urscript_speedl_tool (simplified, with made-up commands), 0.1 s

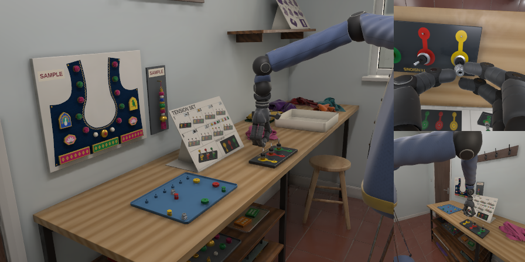R 281 494 1532, 0 100 0, -59 0 -81, 7, tips 0 -17 159, 15 16 161, -15 9 159. Camera 581, -1 26 96, 100 4 0

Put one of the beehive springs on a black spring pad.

speedl(in_tool([-0.001, -0.001, 0.020, 0.00, 0.00, 0.00]), a=5)
rq_move(255)
set_thumb([0.000, 0.000, 0.000])
set_index([0.000, 0.000, 0.000])
set_middle([0.000, 0.000, 0.000])
